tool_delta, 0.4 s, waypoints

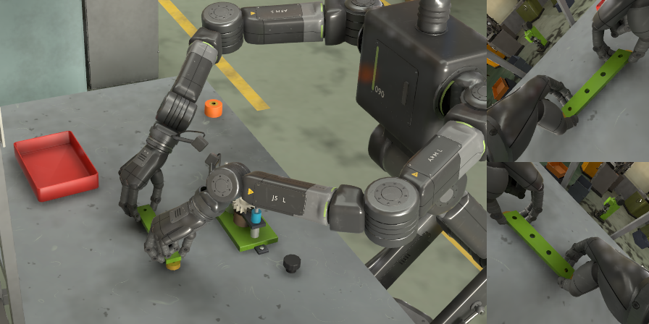R -152 1081 1371, 3 100 -6, -74 -2 -67, 28, tips 16 25 124, 24 70 125, 7 66 124, -10 43 55, -22 42 51. L -87 1080 1234, -3 100 7, 99 2 14, 27, tips 16 -24 124, 23 -69 126, 5 -64 125, -10 -43 56, -22 -42 51. Base. Camera 1106, 3 57 82, 100 -6 0

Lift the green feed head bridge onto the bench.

R500500498500500500504t500497500i500502500m499502500r500500500l500500500 L500500499500500500505t500503500i500497500m500498500r500501500l501501501 B500500500
